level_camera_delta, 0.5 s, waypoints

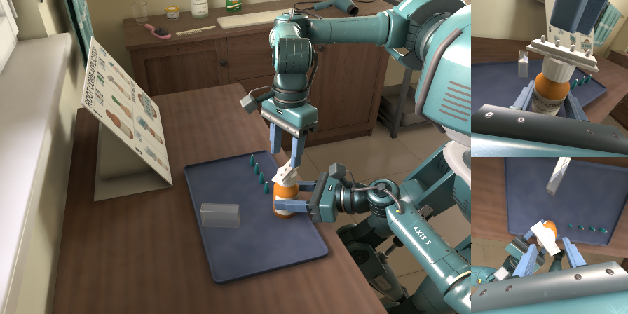R 83 478 649, -3 100 -4, -58 2 81, 51. L 83 586 642, -90 25 36, 38 0 93, 52. Base. Camera 637, -3 59 80, 100 4 0

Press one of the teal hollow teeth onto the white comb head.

R461507580473481522481 L499502499499500500495
